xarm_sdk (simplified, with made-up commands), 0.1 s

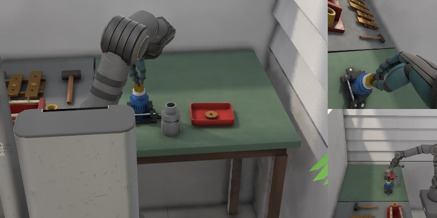R 460 -132 141, -1 0 -100, 87 49 0, 17, tips 11 23 104, 20 52 105, 5 54 105. Base. Camera -970 -88 935, 84 -7 -53, -9 -100 -1
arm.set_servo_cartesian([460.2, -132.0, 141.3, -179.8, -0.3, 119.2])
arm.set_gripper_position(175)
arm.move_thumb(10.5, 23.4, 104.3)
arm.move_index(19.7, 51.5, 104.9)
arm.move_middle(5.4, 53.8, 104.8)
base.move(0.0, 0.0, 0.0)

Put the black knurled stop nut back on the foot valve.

arm.set_servo_cartesian([460.6, -132.4, 140.2, -180.1, 0.1, 84.2])
arm.set_gripper_position(20)
arm.move_thumb(12.7, 37.8, 100.3)
arm.move_index(18.7, 45.7, 103.0)
arm.move_middle(4.9, 47.3, 103.0)
base.move(-0.1, 0.0, 0.0)
